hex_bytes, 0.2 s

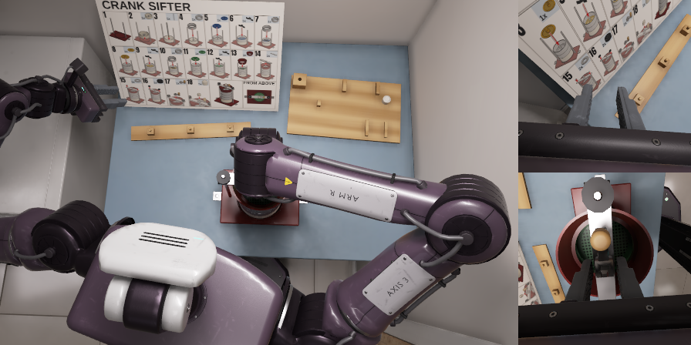R -3 889 208, 0 100 -1, -3 -1 -100, 29. L -350 984 435, 52 78 36, 58 0 -82, 29. Base. Camera 1109, 0 97 24, 100 0 0

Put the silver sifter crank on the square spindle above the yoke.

800800800800800800B67800800800800800800BBE800800800
